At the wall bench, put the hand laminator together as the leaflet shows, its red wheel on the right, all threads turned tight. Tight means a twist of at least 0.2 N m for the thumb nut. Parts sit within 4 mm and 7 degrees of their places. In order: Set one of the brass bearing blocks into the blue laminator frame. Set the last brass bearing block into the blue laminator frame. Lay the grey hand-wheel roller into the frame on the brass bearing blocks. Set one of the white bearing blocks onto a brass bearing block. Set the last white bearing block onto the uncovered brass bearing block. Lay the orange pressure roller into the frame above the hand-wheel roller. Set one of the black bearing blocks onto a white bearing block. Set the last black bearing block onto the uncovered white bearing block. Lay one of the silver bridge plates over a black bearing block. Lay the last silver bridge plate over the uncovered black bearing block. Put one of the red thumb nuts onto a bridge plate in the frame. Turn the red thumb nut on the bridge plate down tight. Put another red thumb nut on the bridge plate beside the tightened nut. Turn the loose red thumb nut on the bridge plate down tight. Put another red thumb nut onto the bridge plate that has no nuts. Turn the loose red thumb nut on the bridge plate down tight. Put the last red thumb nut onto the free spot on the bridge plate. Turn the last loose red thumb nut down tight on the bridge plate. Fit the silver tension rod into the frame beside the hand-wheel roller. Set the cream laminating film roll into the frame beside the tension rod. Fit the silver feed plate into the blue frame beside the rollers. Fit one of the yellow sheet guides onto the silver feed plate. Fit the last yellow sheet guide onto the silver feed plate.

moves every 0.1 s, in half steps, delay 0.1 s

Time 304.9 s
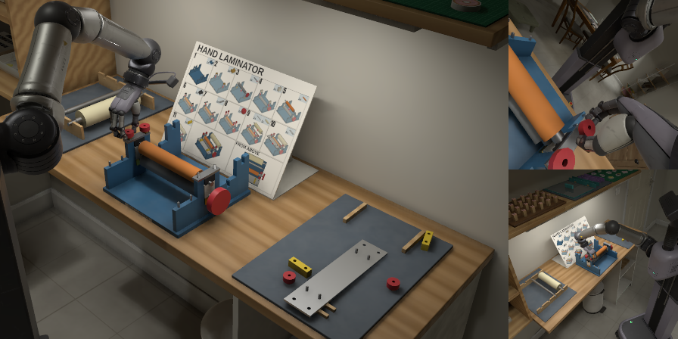C533 R425698591500600500442499418024t513521605i520557605m506557605r492534555e401618559

R498498498500516498500t502520493i498492497m499493497r500500498
R498498498500526498500t503527489i498488496m499489495
R498498498500546500500t503524491m499490496r500500497
R498498498500568500500t503525491i498487496m500489496
R498498496500600500500t503524491r500500498
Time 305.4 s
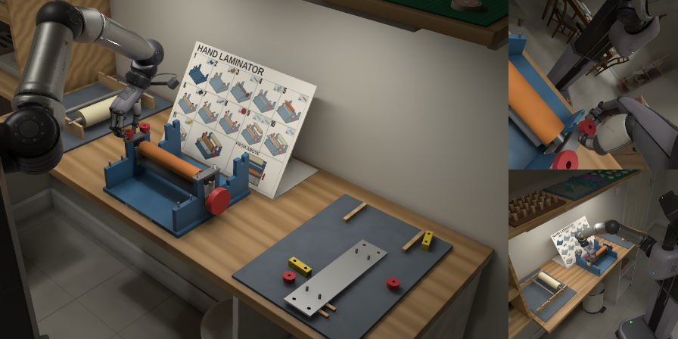C533 R425698591500600500433500426019t512525604i520556605m505556605r492534553e401618559

R498498496500626500500t503523491r500500498e524464476
R498498498500644500500t503521493i498489497m500491497r500500498
R498496498502650500500t502519494i499491498m500493498r500500498
R496496498500654500500t502517495i499492498r500500498
R496498498500654500500t502515495i499493498m500494498r500500498e471446456
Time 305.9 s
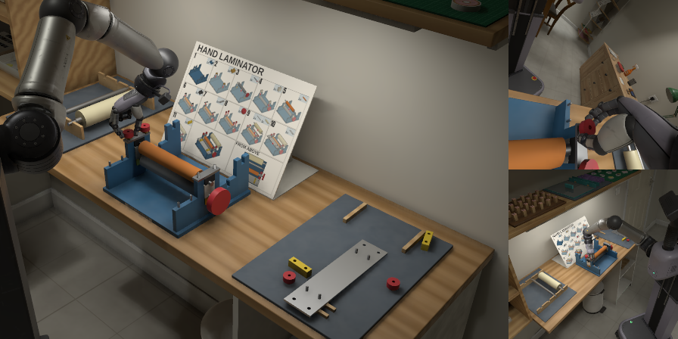C533 R425698591500600500400500497019t512524604i520556605m505555605r492534550e405611555

R496498500500654500500t502513496i499494498m500495498r500501498
R498498500500654500500t503512497i499496499m500497499
R498498500500654500500
R498498498500656498500t503516495i499495498m500496498r500501499
R498498498500656498500t503517495
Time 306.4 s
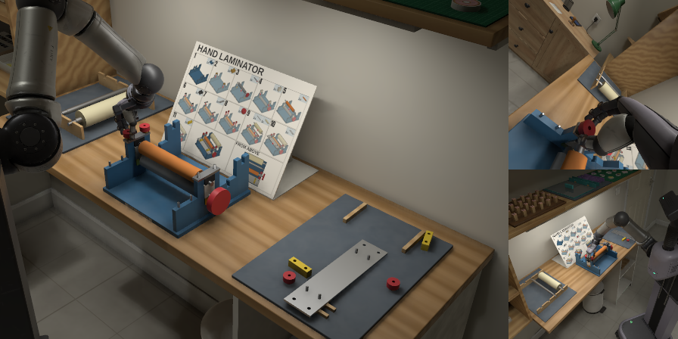C533 R425698591500600500446500584020t512522605i520555605m505555605r492535548e396602547

R498498498500654498500
R498496500502654498500t503520494i498492498m499493498
R498496500502646498500t504523492i498490498m499491497
R498496498502608498500t504524491i498489497
R498496498502564498500t504523492i498490497r499501500
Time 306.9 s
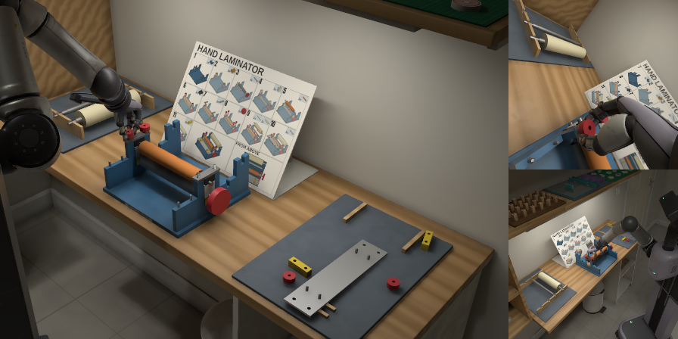C533 R425698591500600500545501589019t512523604i520555605m505555605r492536547e377600539

R498498500t504521493m500492497
Rt503519494i499491497m500493497
Rt503517495i499492498m500494498
Rt502515495i499493498m500495498
R498498500500498500500t502511497i499495499m500497499
